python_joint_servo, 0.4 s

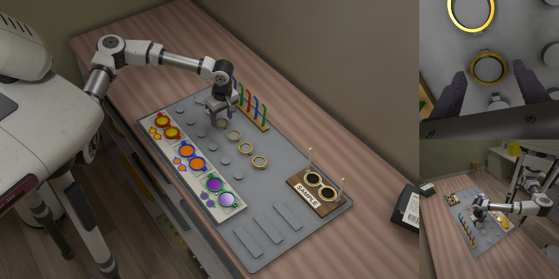R joints -32 98 97 100 83 82 43, 735 -152 38, 0 0 -100, -94 33 0, 60. Torso joints 605. Base. Camera -111 -735 1134, 52 39 -76, 59 -81 -1
arm.servo_j([-0.562, 1.707, 1.696, 1.740, 1.457, 1.425, 0.751])
arm.gripper.move(0.060)
torso.move(0.605)
base.move(0.000, 0.000, 0.000)

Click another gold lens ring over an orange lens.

arm.servo_j([-0.560, 1.695, 1.711, 1.740, 1.471, 1.411, 0.749])
arm.gripper.move(0.044)
